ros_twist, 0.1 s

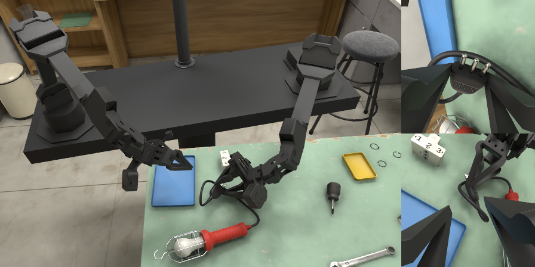R 441 -94 125, 13 71 -69, 74 39 55, 34. L 471 -3 38, -19 -78 -60, 44 48 -76, 33. Camera 933 -122 760, -68 10 -72, 19 98 -4

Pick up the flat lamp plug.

right_twist: {linear: {x: 0.015, y: 0.036, z: -0.037}, angular: {x: -0.01, y: -0.01, z: 0.02}}
right_gripper: {position: 0.034}
left_twist: {linear: {x: -0.038, y: 0.011, z: 0.013}, angular: {x: -0.40, y: 0.53, z: -0.45}}
left_gripper: {position: 0.028}
